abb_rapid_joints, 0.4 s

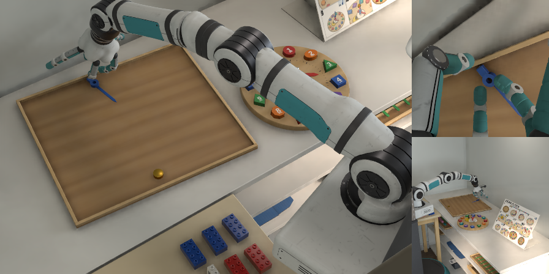R joints -1 73 37 1 48 -166, 899 17 64, 38 2 -93, -90 24 -36, 36, tips 0 -26 146, 113 -37 129, 15 21 147, -16 21 147, -113 -36 129. Torso joints 625. Base. Camera -101 772 1316, 38 -48 -79, -77 -64 2
MoveAbsJ [-0.9,72.5,37.5,0.8,47.6,-165.9], vmax, fine, tool0;
g_MoveTo 36.1;
Set_thumb [0.0,-25.6,146.4];
Set_index [112.9,-36.6,129.1];
Set_middle [15.4,21.2,146.9];
Set_ring [-15.6,21.1,146.8];
Set_little [-112.7,-36.3,128.9];
Set_torso [625.1];
Set_base [0.0,0.0,0.0];

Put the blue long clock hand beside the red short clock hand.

MoveAbsJ [-1.2,72.6,37.6,0.6,47.1,-165.5], vmax, fine, tool0;
g_MoveTo 36.4;
Set_thumb [0.0,-25.4,146.4];
Set_index [112.9,-36.6,129.3];
Set_middle [14.7,21.2,146.9];
Set_ring [-15.7,21.4,146.8];
Set_little [-112.0,-36.4,129.6];
Set_base [0.1,0.0,0.0];
